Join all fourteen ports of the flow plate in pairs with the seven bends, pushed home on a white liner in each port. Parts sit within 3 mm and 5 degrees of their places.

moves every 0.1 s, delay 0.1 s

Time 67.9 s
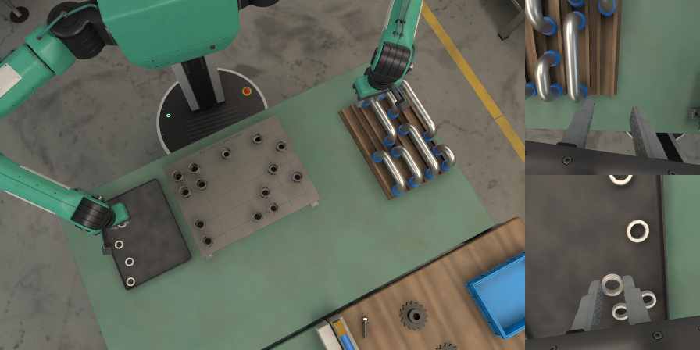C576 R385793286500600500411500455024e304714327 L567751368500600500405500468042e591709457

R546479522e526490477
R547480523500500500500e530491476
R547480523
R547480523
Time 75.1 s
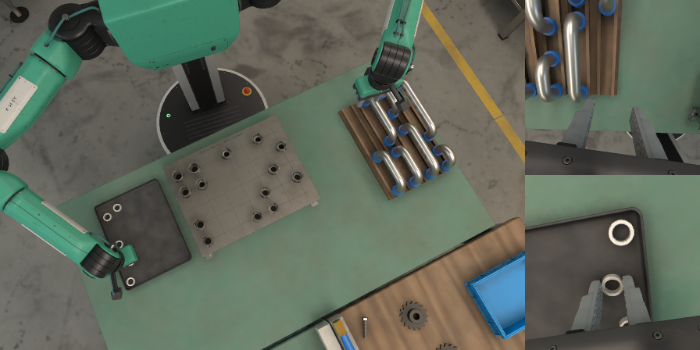C576 R390800256500600500411500455024e321718314 L567751368500600500405500468042e591710457

R500498501
R501491502500500500494
R503483506
R511477517
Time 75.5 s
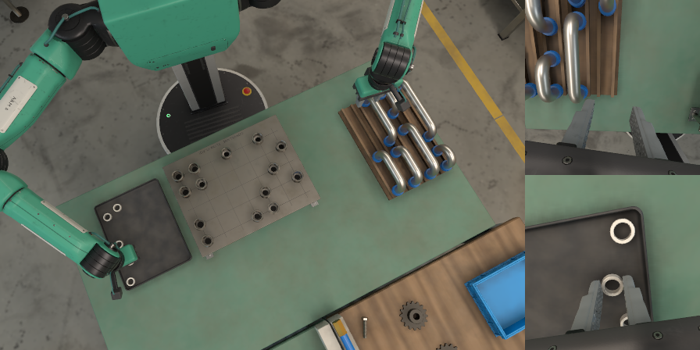C576 R390798256500600500411500455024e321718314 L567751368500600500405500468042e591710457

R520476529
R526479538e501489498
R530481543e505489497
R531483545
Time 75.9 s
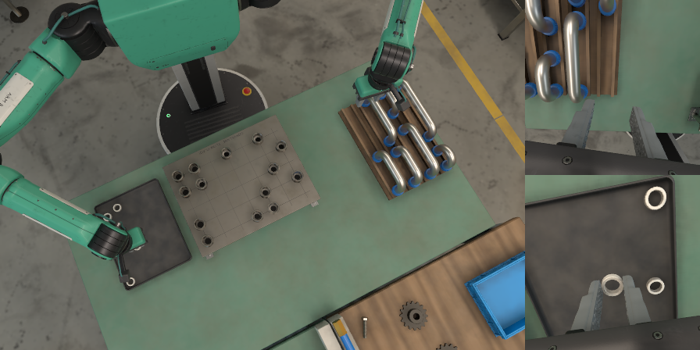C576 R399789270500600499411500455024e320714314 L567751368500600500405500468042e591710457

R531483545
R531483544
R531483544
R532484545e520492489
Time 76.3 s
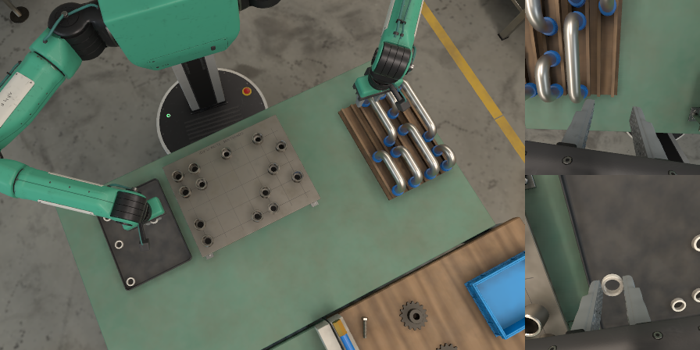C576 R413781289500600500411500455024e323711312 L567751368500600500405500468042e591710456

R532486545e526491487
R532490545e529494486 Le500500498
R532495546
R531500546500500500500
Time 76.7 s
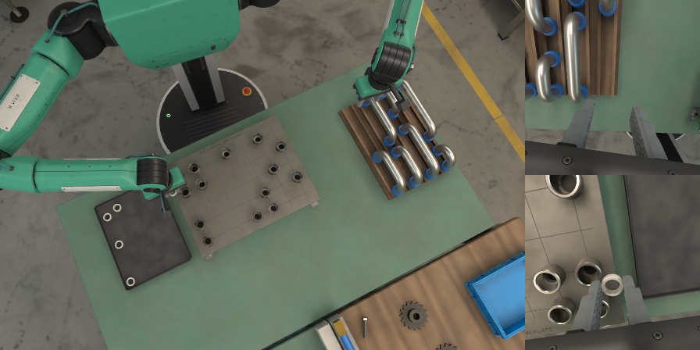C576 R427776309500600500411500455024e334707307 L567751368500600500405500468042e591710456

R529500542
R521503532
R513505521
R505503510
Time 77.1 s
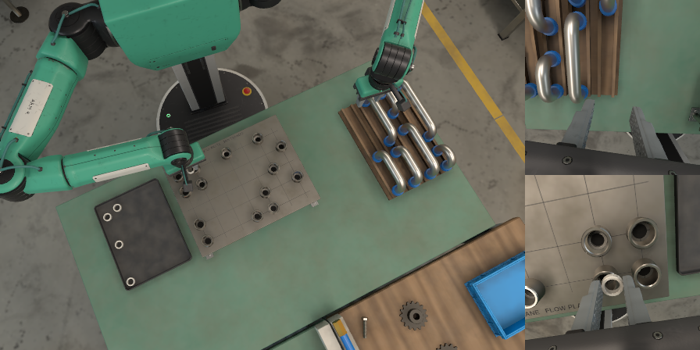C576 R439777325499600500411499455024e349708302 L567751368500600500405500468042e591710456

R500501503
hold
hold
R499502501
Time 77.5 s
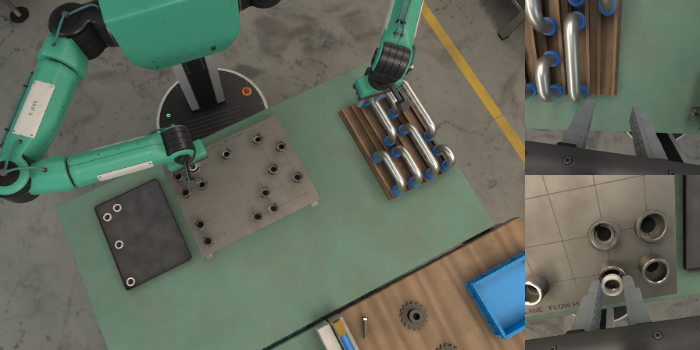C576 R439778327500600500411500455024e351709301 L567751368500600500405500468042e591710456

R499506501
R499507500
R499506500
R499503501
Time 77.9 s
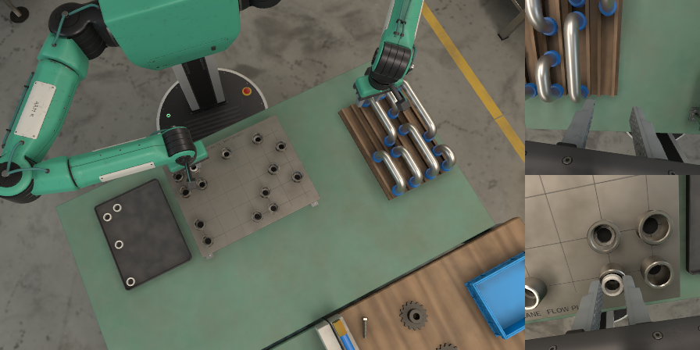C576 R440781326500600500411500455024e352710301 L567751368500600500405500468042e591710456

R499501501500500499511
hold
R499500500500500500500
hold
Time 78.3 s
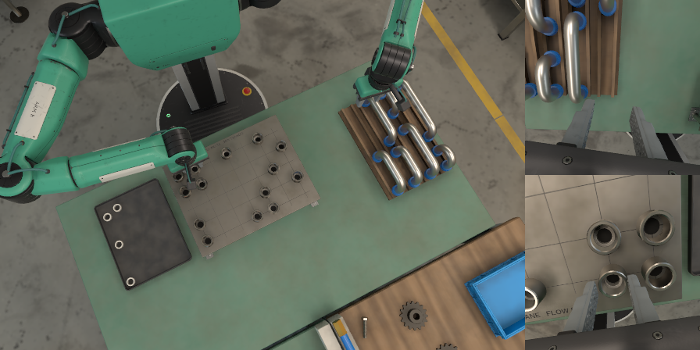C576 R440781327500600500411500455036e351711301 L567751368500600500405500468042e591710456

R498498500
R495493498500501500500
R491488494500503500500e491490503
R482489485500508500500
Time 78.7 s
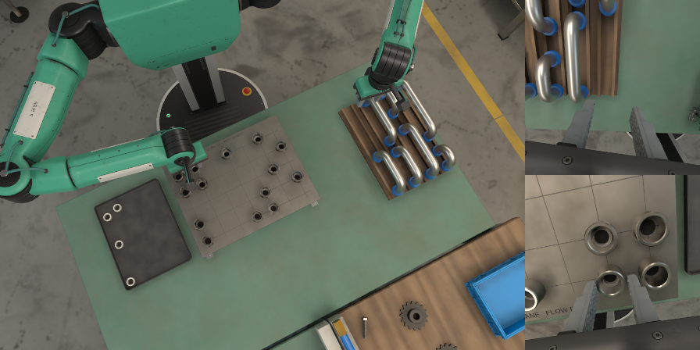C576 R439780326500600500410500456036e351710301 L567751368500600500405500468042e591710456

R473493476500513500500
R468496472500517500500
R467498471499518500500
R467500470499518500500
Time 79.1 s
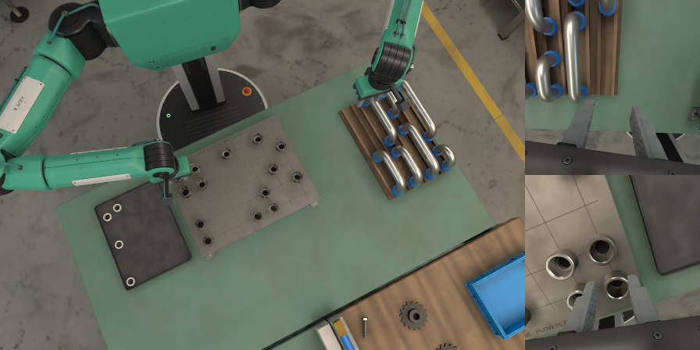C576 R427777315500600500403500476036e338708306 L567751368500600500405500468042e591711456

R468502470500518500500
R467505470500519500500e472501515
R467509471500518500500
R468512471499518500500
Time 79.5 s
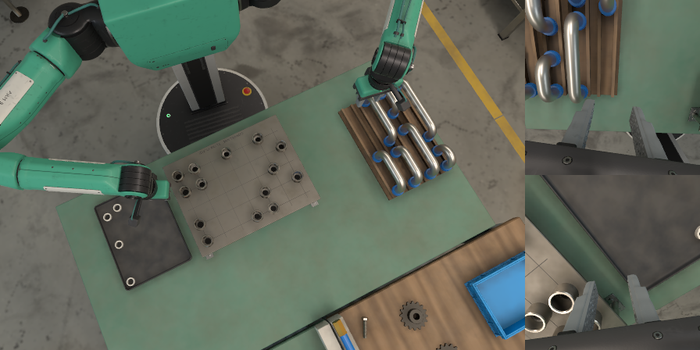C576 R414779301500600500400500504036e324709312 L567751368500600500405500468042e591710456

R467514471499518501500
R467515470500519501500
R468515470500518500500
R468514470499518500500
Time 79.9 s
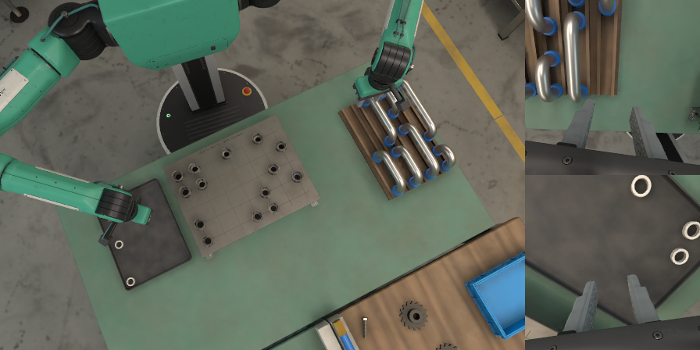C576 R400785287500600501405499531036e315712318 L567751368500600500405500468042e591710456

R467515471499518500500e490504507
R468515471499518500500e493503506
R470514472499516500500e495503504
R476513479500511500500
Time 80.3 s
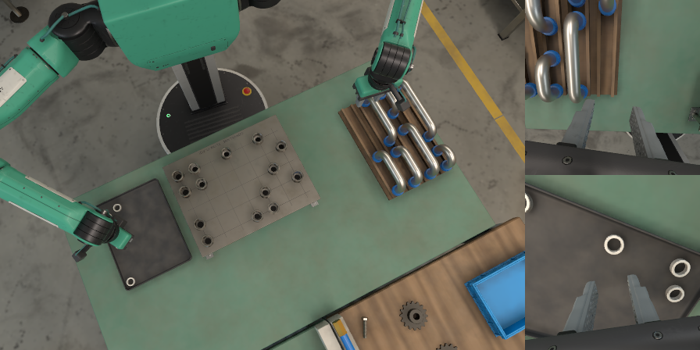C576 R386792274500600500417500556036e310714322 L567751368500600500405500468042e591711456

R485510487500505500500
R493505495499502500500
hold
hold
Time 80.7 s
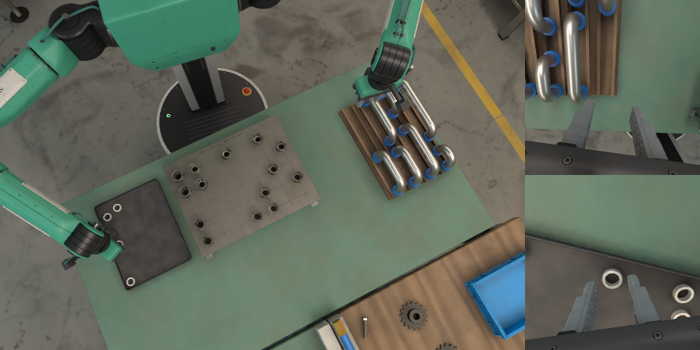C576 R380796269500600500422500562036e309715323 L567751368500600500405500468042e591711456

hold
R500501500500505500500
R500503500500509500500
R500504501500506500500
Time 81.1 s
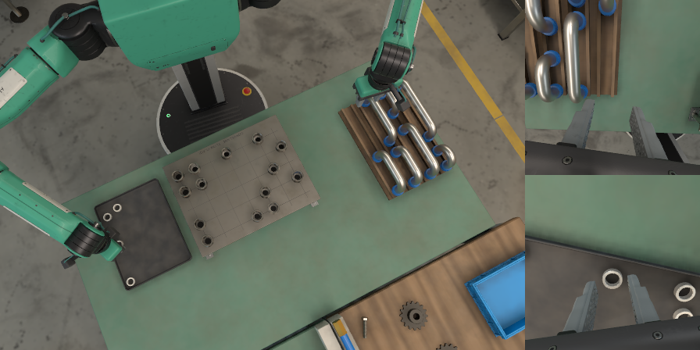C576 R380796269500600500425500566036e309715323 L567751368500600500405500468042e591711456

R500505501
R500506501
R500507501
hold
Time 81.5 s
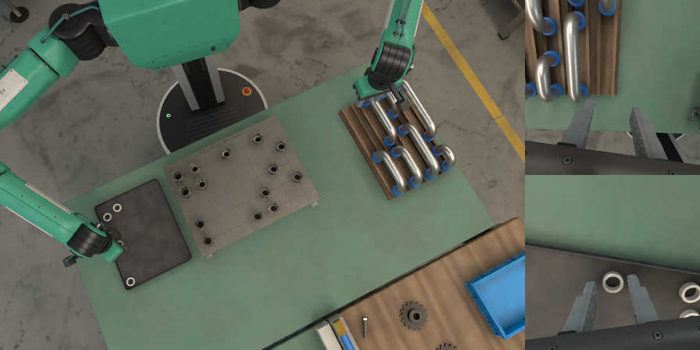C576 R381799269500600500427500568036e309716322 L567751368500600500405500468042e591711456

R499502501
R499500501500500500484
hold
hold
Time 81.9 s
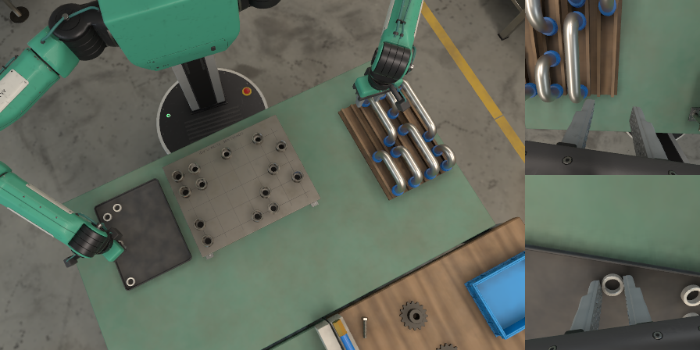C576 R381800269500600500427500568025e309717322 L567751368500600500405500468042e591711456

R500499501
R500498501500500500494
R502491501
R506483501
R518479501
R532477501
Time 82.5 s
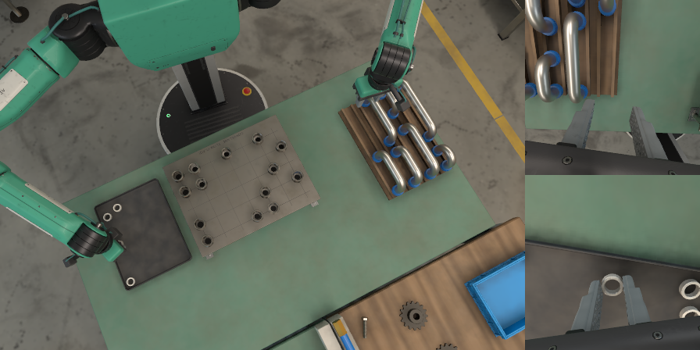C576 R382797269500600500427500568024e310716322 L567751368500600500405500468042e591711456

R544479502
R550483502e533494476
R553484502e538493476
R553484502e541494477
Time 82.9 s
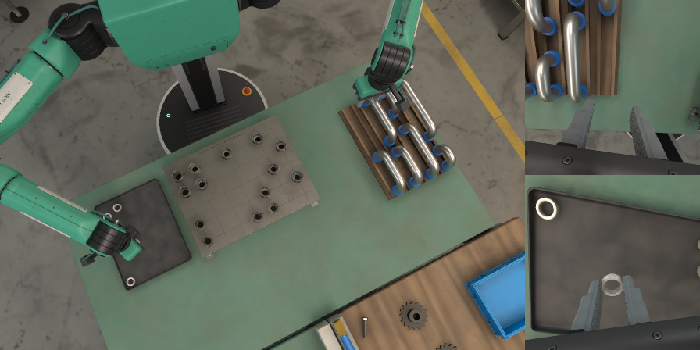C576 R400788269500600500427499568024e320713314 L567751368500600500405500468042e591710456

R551484502e540494480
R552484502
R552484502
R552485502499500500500
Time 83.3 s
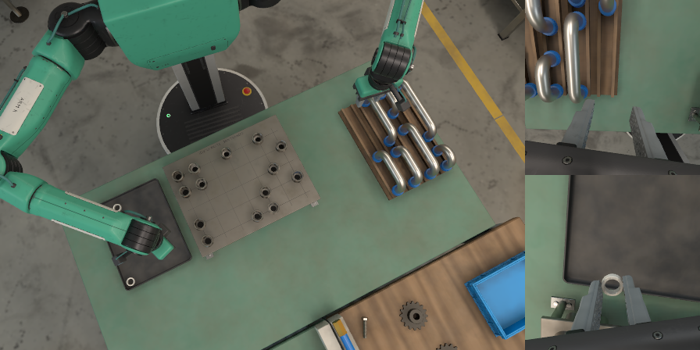C576 R423781270500600501427499568024e338710305 L567751368500600500405500468042e591710457

R551489502
R548494502
R535500502
R521503501
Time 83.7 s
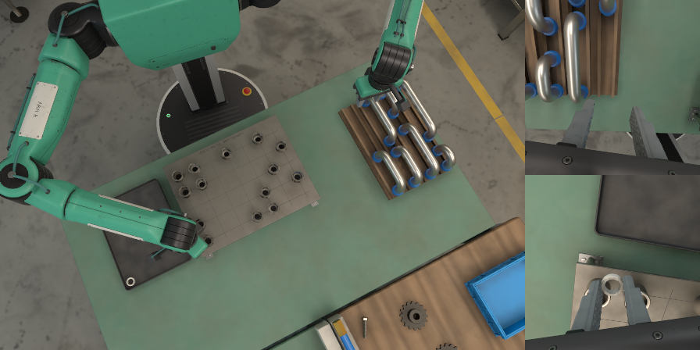C576 R446777271499600500427499568024e358710300 L567751368500600500405500468042e591710457

R509503501
hold
hold
hold
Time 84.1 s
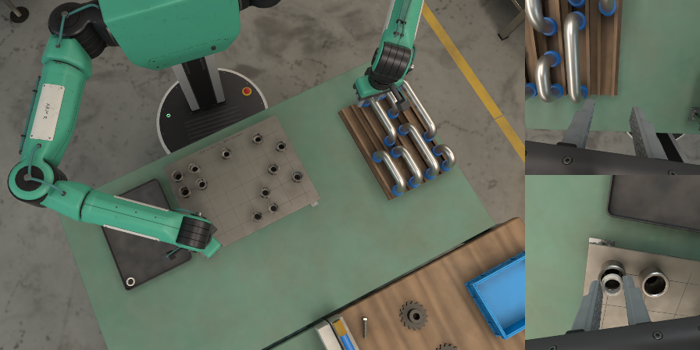C576 R452778271500600500427500569024e364710299 L567751368500600500405500468042e591710457

hold
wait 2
R498499500
hold
hold
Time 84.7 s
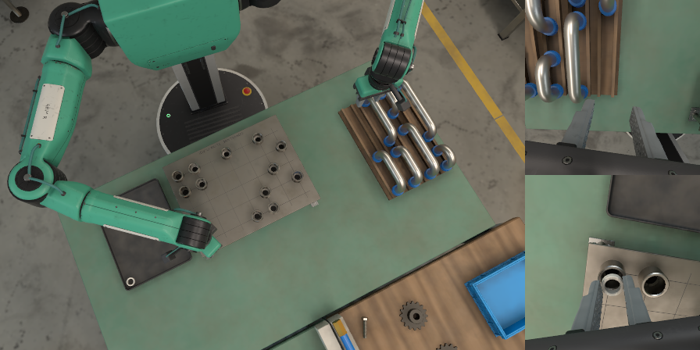C576 R452778271500600500427500568024e364710299 L567751368500600500405500468042e591710457

hold
R498502501
R498505501
R499506500
R499505500
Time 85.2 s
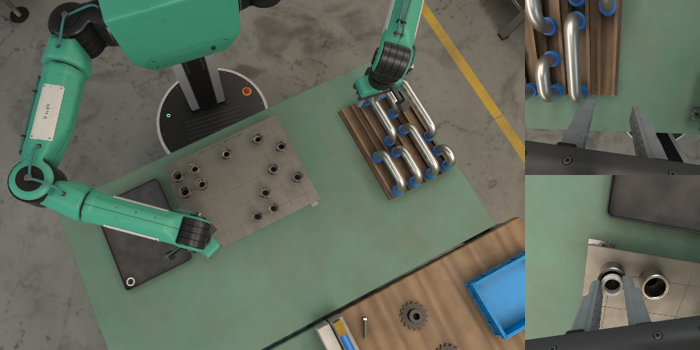C576 R452779271500600500427500568024e364711299 L567751368500600500405500468042e591710457

R499503501
R499501501500500500511
Re503497500
hold
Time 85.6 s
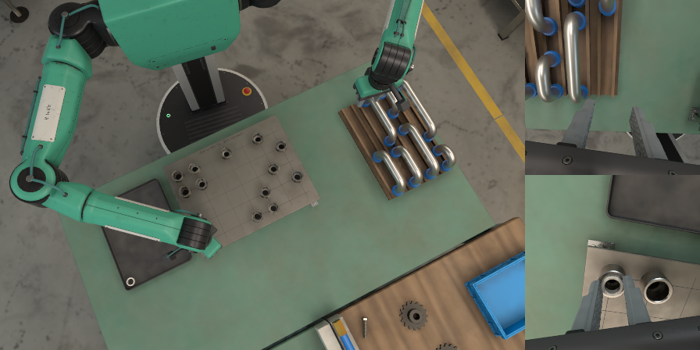C576 R452781271499600500427499568031e364712299 L567751368500600500405500468042e591710457

hold
R498498501
R494494502
R487490505500498499500
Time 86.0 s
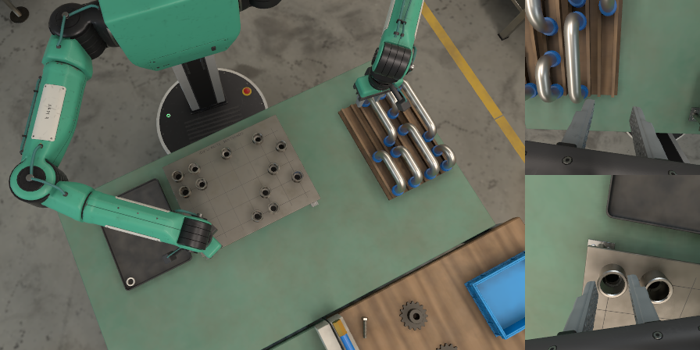C576 R452781271499600500427499568035e364711299 L567751368500600500405500468042e591711456

R474491510500493499500
R461495514500489500500
R454500516500487500500
R452505518500485500500
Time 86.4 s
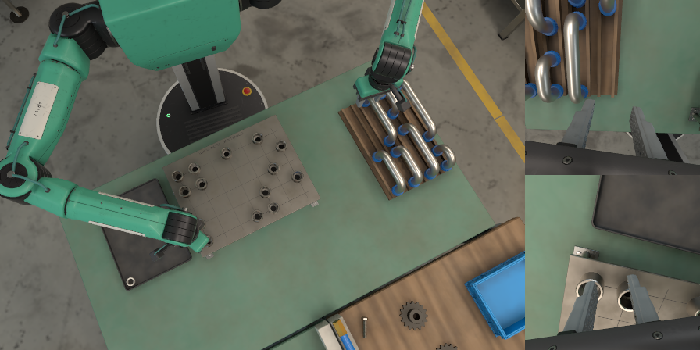C576 R441778275500600500421500561035e353709301 L567751368500600500405500468042e591711456

R452509518501485500500
R453512517501486500500
R453513518501486501500
R453513518500485501500e460503521
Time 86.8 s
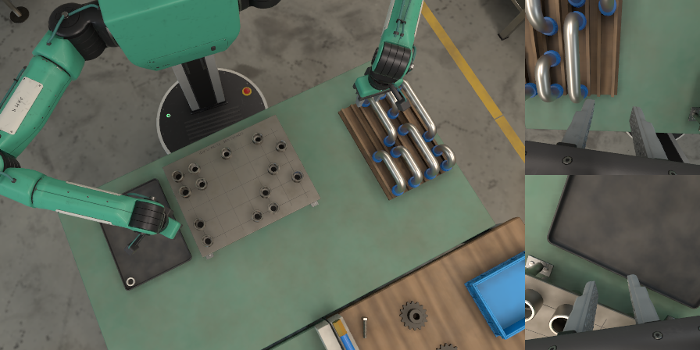C576 R421782282500600500409501542035e332711308 L567751368500600500405500468042e591711457

R453513518500485500500e461502524
R453513517501486500500
R454513517501486500500
R454512517500486500500
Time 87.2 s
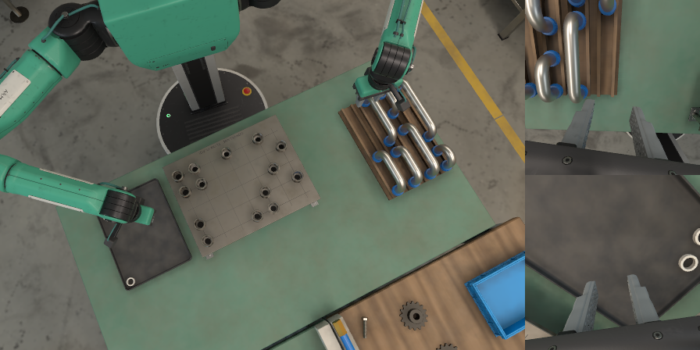C576 R400788289500600500402500521035e314713318 L567751368500600500405500468042e591711456

R455513518500487500500
R459512516501488500500
R470509512501492501500
R481506507500496501500
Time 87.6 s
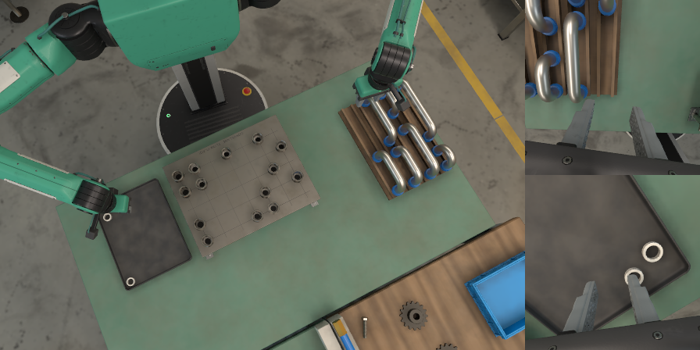C576 R381794296501600500400501501035e299715333 L567751368500600500405500468042e591711456

R492503503
hold
R499499501500500500500
R499499501
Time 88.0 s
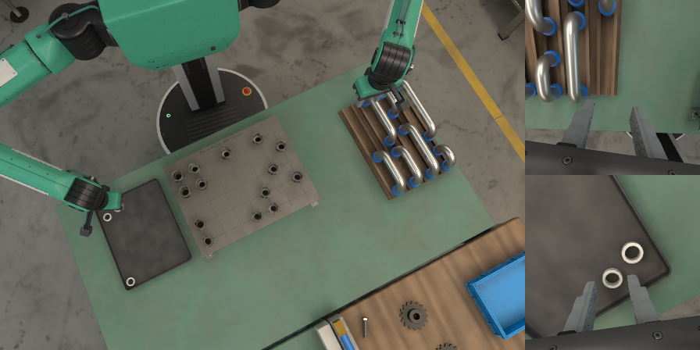C576 R376796298500600500400500497035e295715336 L567751368500600500405500468042e591711456

R499500501
R500504501
R499508501
R499509501
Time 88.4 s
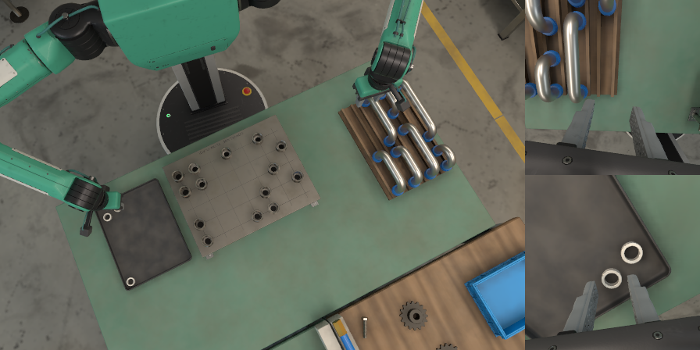C576 R376797298500600500400500497035e295716336 L567751368500600500405500468042e591711456

R500508501
R500504501
R499501501
R499500501500500500484
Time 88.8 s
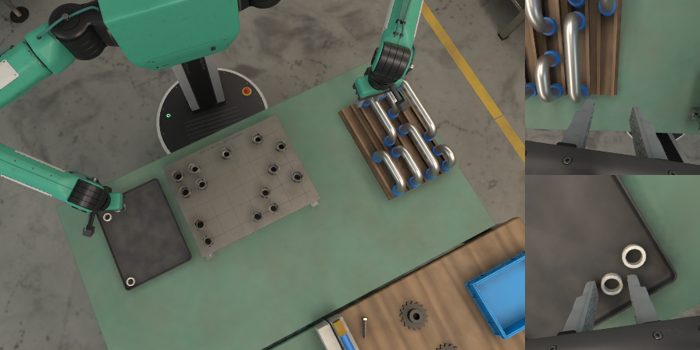C576 R376800298500600500400500497035e296717336 L567751368500600500405500468042e591711456

hold
hold
hold
R500498500500500500494
R502491500
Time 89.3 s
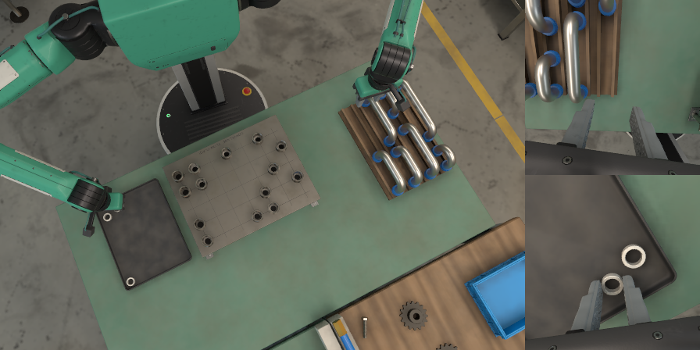C576 R376800298500600500400500497024e296717336 L567751368500600500405500468042e591711456

R505484500e503494496
R518479497e511491486
R532477494
R542479491
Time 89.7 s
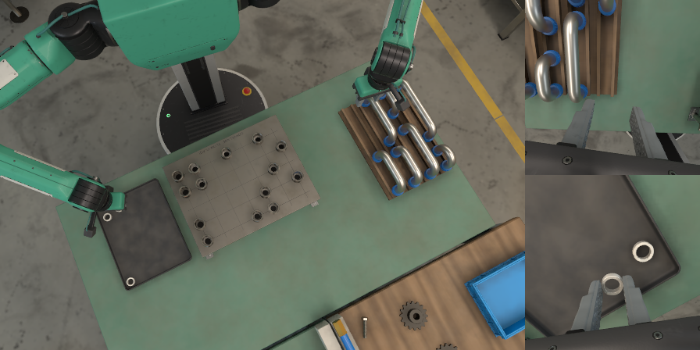C576 R382793297500600500400500497024e298714334 L567750368500600500405500468042e591710456

R548482489
R551484490
R551483490e544493467
R550483490e545491470
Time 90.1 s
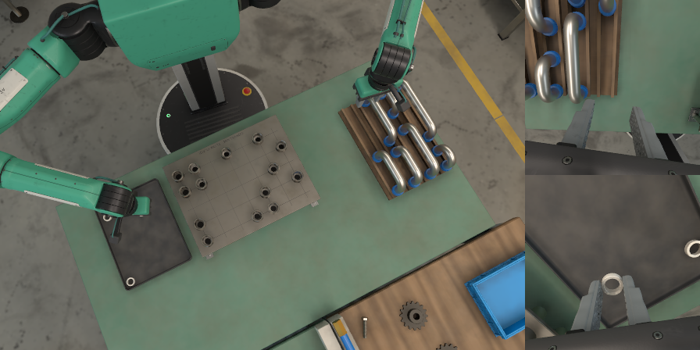C576 R403785292499600501400499497024e313712319 L567751368500600500405500468042e591710456

R550483489499500499500e544492474
R551485489e547494476
R550487490
R550490490
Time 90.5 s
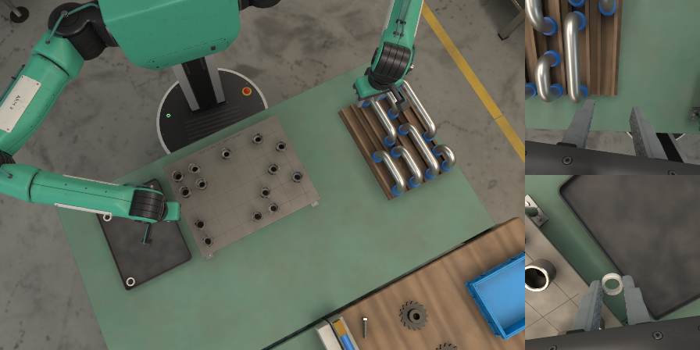C576 R426779287500600500400500497024e333709307 L567751368500600500405500468042e591710456

R547496490
R535501493
R521503496
R509502498
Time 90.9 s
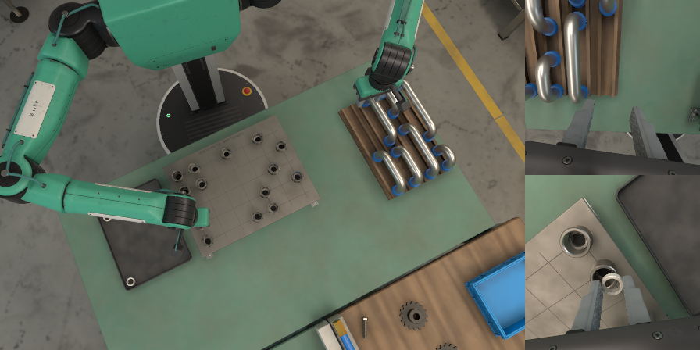C576 R444778284500600500400500497024e352709301 L567751368500600500405500468042e591710457

hold
hold
hold
R498502501
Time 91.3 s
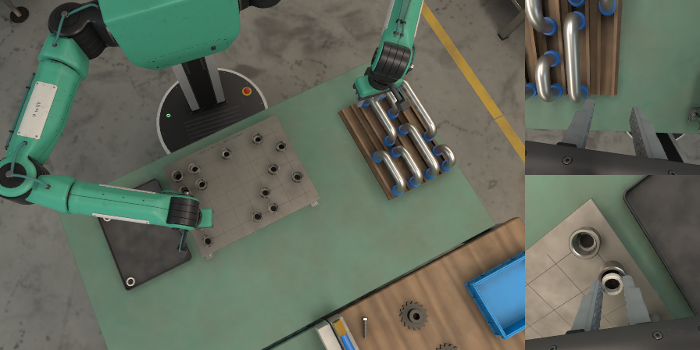C576 R446778283500600500400500497024e355709301 L567751368500600500405500468042e591710457

R498505501
R498506500
R499506500
hold
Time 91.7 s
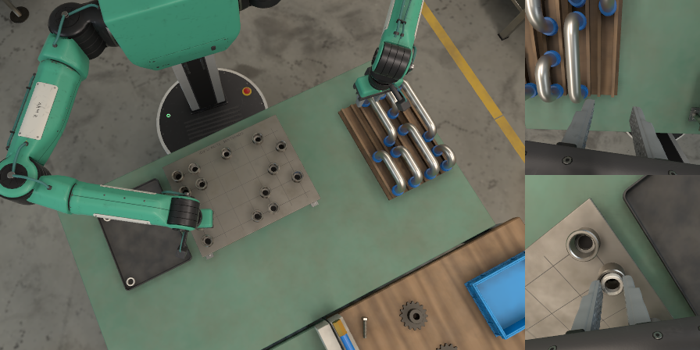C576 R445780283500600500400500497024e355710301 L567751368500600500405500468042e591710457

R499502501500500500511
hold
R498500500
hold
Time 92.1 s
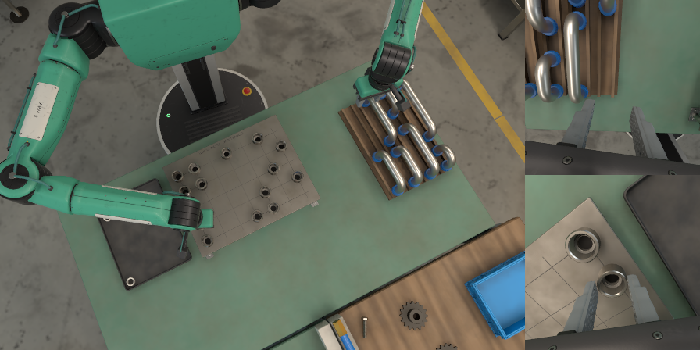C576 R446781283500600500400500497035e355711300 L567751368500600500405500468042e591710457

R498498501
R495493501500501500500
R490489502500502500500
R478489503500506500500
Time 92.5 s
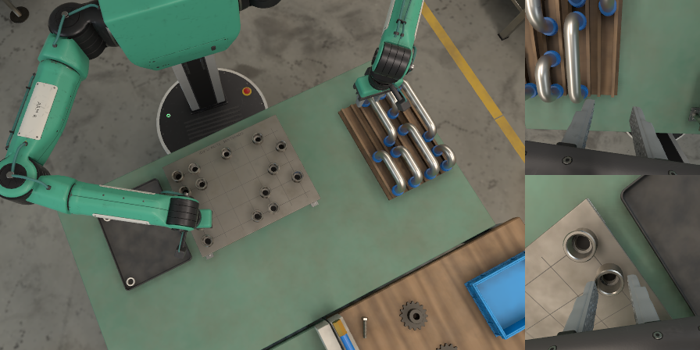C576 R444779283500600500400500498035e354710301 L567751368500600500405500468042e591710457

R464492504500511500500e468492509
R455497505500514500500
R451503506500516500500
R450508506500517500500
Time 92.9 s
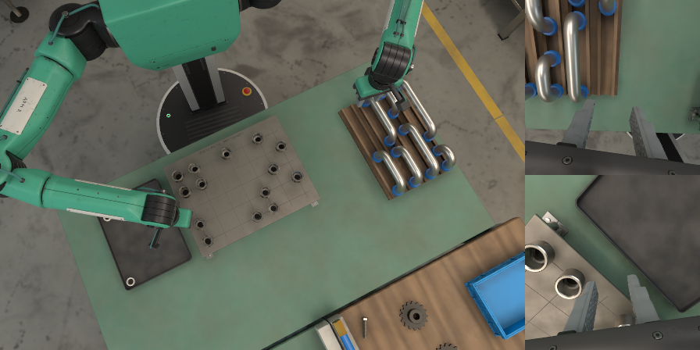C576 R429777285500600500401500515035e341708304 L567751368500600500405500468042e591711456

R450512506500517500500
R451514506500517500500
R451514506500516501500
R451514506500516501500e466504524
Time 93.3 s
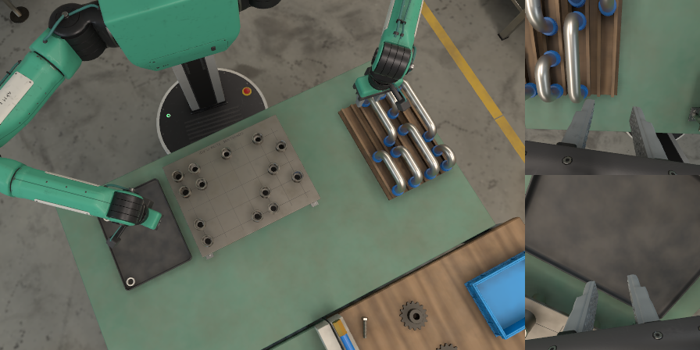C576 R407783287500600500408500540035e322711313 L567751368500600500405500468042e591711456

R452514506500517500500e465503527
R452513505500517500500
R452514506500516500500
R454514505500515500500
